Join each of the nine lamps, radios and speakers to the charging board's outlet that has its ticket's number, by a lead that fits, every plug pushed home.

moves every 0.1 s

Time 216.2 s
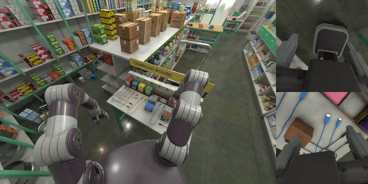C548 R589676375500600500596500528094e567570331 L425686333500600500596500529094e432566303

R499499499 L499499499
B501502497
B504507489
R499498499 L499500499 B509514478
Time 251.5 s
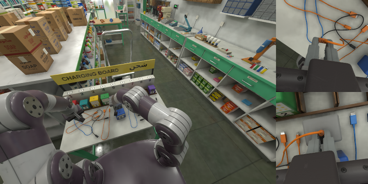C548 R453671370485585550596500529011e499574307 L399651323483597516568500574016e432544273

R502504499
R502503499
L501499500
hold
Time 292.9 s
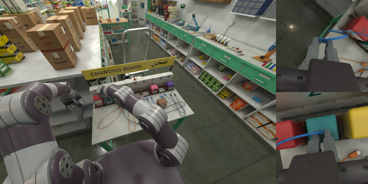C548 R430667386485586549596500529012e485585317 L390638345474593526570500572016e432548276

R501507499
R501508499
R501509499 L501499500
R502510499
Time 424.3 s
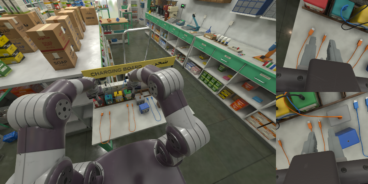C548 R492638377494594535599500515026e522550303 L427638356485594530590500544025e443550278

hold
hold
B496501500
B484503500
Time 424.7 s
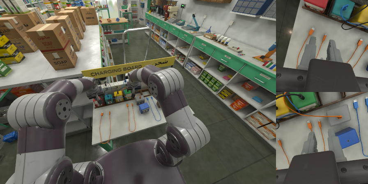C548 R493638377494594535599500515026e522550302 L427638356485594530590500544025e443550278

B469506500
B461507500
B465507500
B478504501
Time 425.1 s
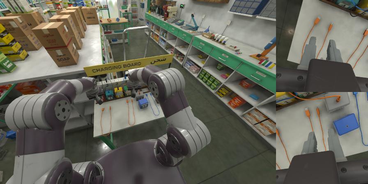C548 R493637377494593536599500515026e522549304 L427637357485594531590500544025e443550280

hold
hold
hold
hold
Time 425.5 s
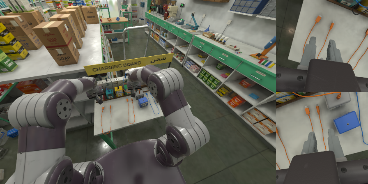C548 R493638377495594534599500515026e522550301 L427638356485594530590500544025e443550277

hold
hold
hold
hold
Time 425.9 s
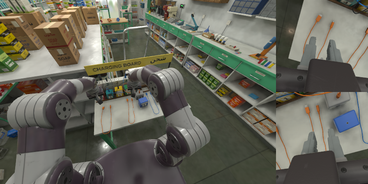C548 R492637377494593535599500515026e522550303 L427637357485594531590500544025e443550279

hold
hold
R505499497500497500514 L486498489500496500500
R511501497500494499500 L469499480500491500500
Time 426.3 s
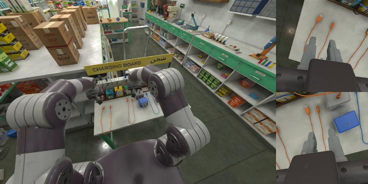C548 R493638377494594535599500517039e523549302 L425638355485594530589500546025e443549277

R519504497499488497500 L453500470499486499500
R528506496499482496500 L443500464499483499500
R540508494499475495500 L445499466499484500500
R550509492498469494500 L456499472499487501500
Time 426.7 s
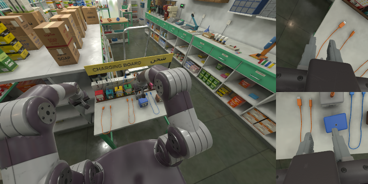C548 R505641375490594531591496542040e529548302 L404638342480595526577499564025e437548271

R558511491498464493500 L475499483499492501500
R563513491498460492500 L491499493
R566515491497459492500 L499499498499499501500
R567514490497459491500
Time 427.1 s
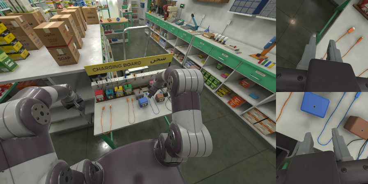C548 R531646372485597521553490584040e538550304 L397638338478595523572500569025e435548271

R567514490498459491500
R567514490498459491500
R568514489498459491500
R567513490498460491500
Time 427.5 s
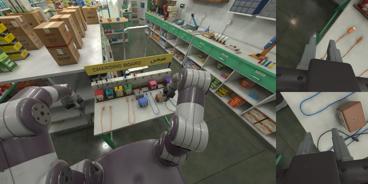C548 R560652368487599509493490599040e550554310 L397638338478595523572500569025e435548270

R565513491498461491500
R561513492498463491500
R552517493498469492500
R542522494499475493500 L499499499
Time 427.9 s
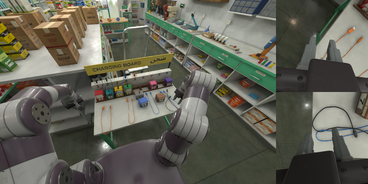C548 R585659365494600501443496582040e561561315 L397638338478595523572500569025e435548270

R530529495499482495500
R519535496499488496500
R510537498500494497500
R504535499
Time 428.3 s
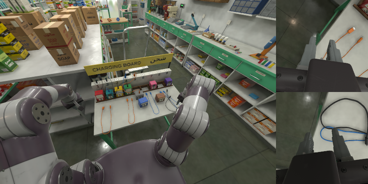C548 R595673364499600499428500569040e567570320 L397638338478595523572500569025e435548270

R500527499501499499500
R499518499
R499508500
hold
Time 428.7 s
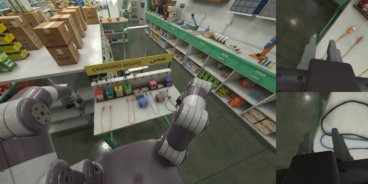C548 R595682363499600500427500569040e569576322 L397638338478595523572500569025e435548270

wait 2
R500499499
hold
L499500498
L498500498
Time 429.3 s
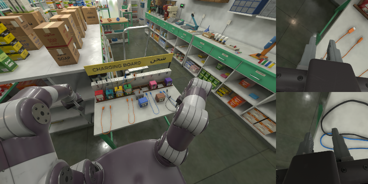C548 R595682364500600500427500569040e569576322 L396638338478595523572500569025e435548270

hold
hold
hold
R499503499500502500478
R498508498500504500500
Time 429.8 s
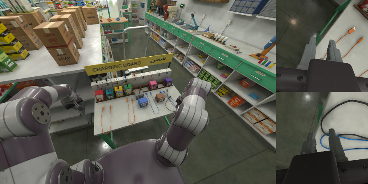C548 R595684364500600500429500570018e569576323 L396638338478595523572500569025e435548271

R496513498500506499500
R496515498500507499500
R497513498500505500500
R499510498
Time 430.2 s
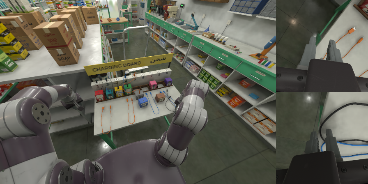C548 R594689363500600499434500575018e569580324 L396638338478595523572500569025e435548270

R500506499
hold
hold
R499499499
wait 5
R499499498
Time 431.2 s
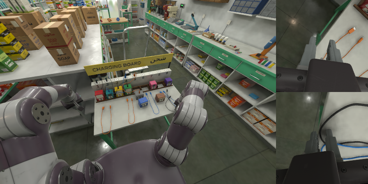C548 R594691363500600500434500575018e570581325 L396638338478595523572500569025e435548270

hold
hold
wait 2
R499501499
R499502499
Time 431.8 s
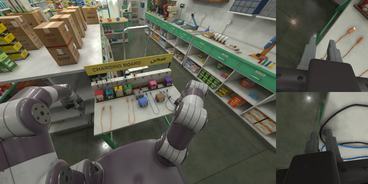C548 R593691363500600500434500575018e569581325 L396638338478595523572500569025e435548270

R500502499
R500502499
R500503499
R499503499
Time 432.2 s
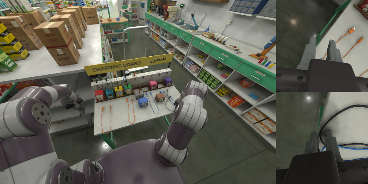C548 R593692363500600500434500575018e570582325 L396638338478595523572500569025e435548270

R500499499
hold
hold
R499499499
hold
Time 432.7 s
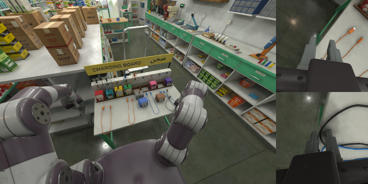C548 R593692363500600500434500575018e570582325 L396638338478595523572500569025e435548271

hold
R500499499500500500482
hold
hold
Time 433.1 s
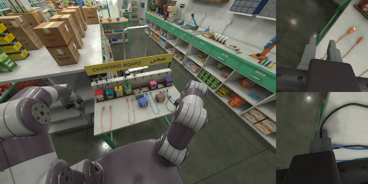C548 R594692363500600500434500575003e570582325 L396638338478595523572500569025e435548270

R499499499
hold
hold
R500490499
R500479500501501500500
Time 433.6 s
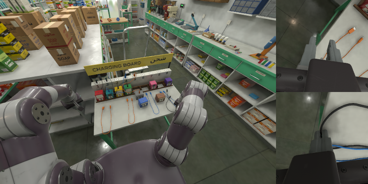C548 R593691363500600500434500575003e569581325 L396638338478595523572500569025e435548270

R499463504503504501500
R498450511506507502500
R497439522511512504500
R495433530515516507500
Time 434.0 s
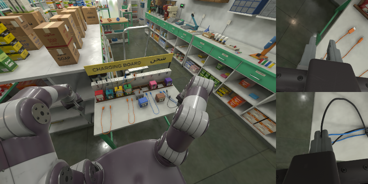C548 R593672368498600510443491582003e566569319 L396638338478595523572500569025e435548270

R496430536518519508500
R496431537519520508500
R496433535519520508500
R497438531517518507500
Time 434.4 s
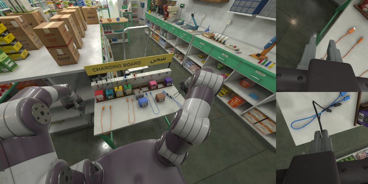C548 R591643384494593537470463588003e562557311 L396638338478595523572500569025e435548271

R498454521513513506500
R499470511509508504500
R500482503506505502500
R500487500505504502500
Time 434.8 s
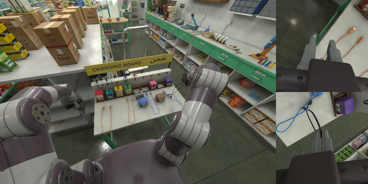C548 R591629390495586550486450585003e559553306 L396638338478595523572500569025e435548271

R500488499504503502500
R500489499503503501500
R500489499503503501500
R499488498504503502500
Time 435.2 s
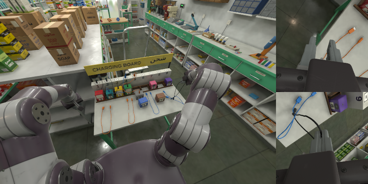C548 R591624390496583555491445583003e558551304 L396638338478595523572500569025e435548271

R499484498505503502500
R500478499507502501500
R500466499510502501500
R500457499513501501500
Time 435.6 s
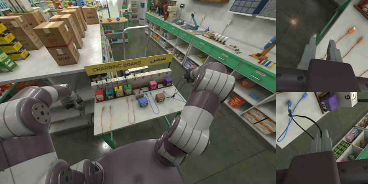C548 R591615390496577564495436577003e556548299 L396638338478595523572500569025e435548270

R500451499514501501500
R500449499515501501500
R499448499516501501500
R500449499516501501500
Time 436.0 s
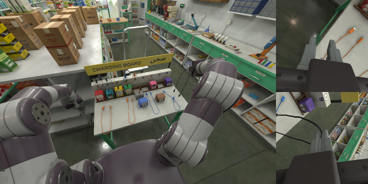C548 R591596390496563577497423563003e552545290 L396638338478595523572500569025e435548271

R500455499514501501500
R500463499511501500500
R500476499507501500500
R500488499504500500500e498495497 Le500501500
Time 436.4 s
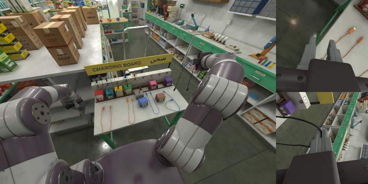C548 R591578390498548588499412548003e549544286 L396638338478595523572500569025e435548271

R500495499
hold
hold
hold
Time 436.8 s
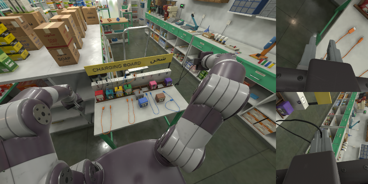C548 R591577390497546589499411546003e549543286 L396638338478595523572500569025e435548271

hold
hold
hold
hold
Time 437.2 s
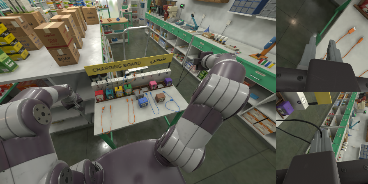C548 R591577390497546589499411546003e549543286 L396638338478595523572500569025e435548271

hold
hold
hold
hold
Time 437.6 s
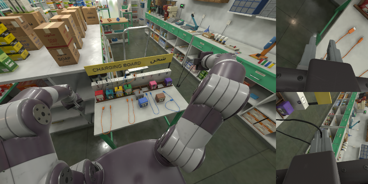C548 R591577390497546589499411546003e549543286 L396638338478595523572500569025e435548271

hold
hold
hold
hold
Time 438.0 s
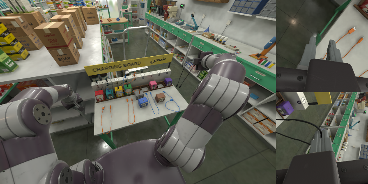C548 R591577390497546589499411546003e549543286 L396638338478595523572500569025e435548271

hold
hold
hold
hold
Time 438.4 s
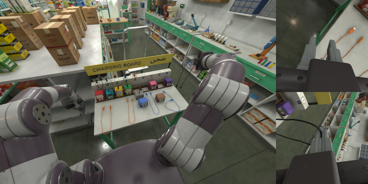C548 R591577390497546589499411546003e549543286 L396638338478595523572500569025e435548271

hold
hold
hold
hold
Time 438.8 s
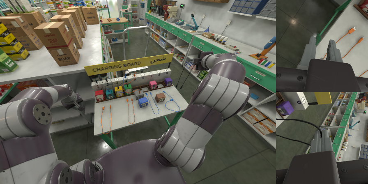C548 R591577390497546589499411546003e549543286 L396638338478595523572500569025e435548271

hold
hold
hold
R496499501
